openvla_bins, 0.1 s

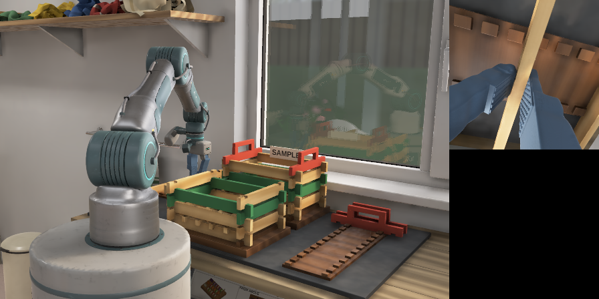R -109 111 1780, -3 98 19, -77 -14 62, 11. Base. Camera 526, 1 -98 -18

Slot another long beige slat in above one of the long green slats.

126 118 118 127 134 129 0 128 128 128
